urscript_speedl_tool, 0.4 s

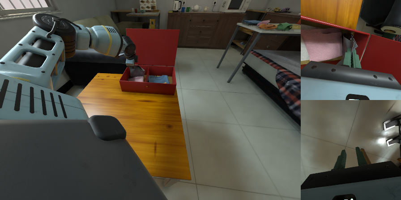R 341 529 -150, -2 100 6, -91 0 -42, 30. L -130 357 717, -2 86 51, 8 -51 86, 3. Base. Head 50 45. Camera 1016, 0 71 71, 100 0 0

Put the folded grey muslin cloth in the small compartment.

speedl(in_tool([0.000, 0.000, 0.000, 0.00, 0.00, 0.00]), a=5) # right
rq_move(185) # right
speedl(in_tool([0.002, -0.036, -0.005, -0.02, 0.00, -0.08]), a=5) # left
rq_move(255) # left
set_base([0.000, 0.000, 0.000])
set_head([0.00, 0.00])
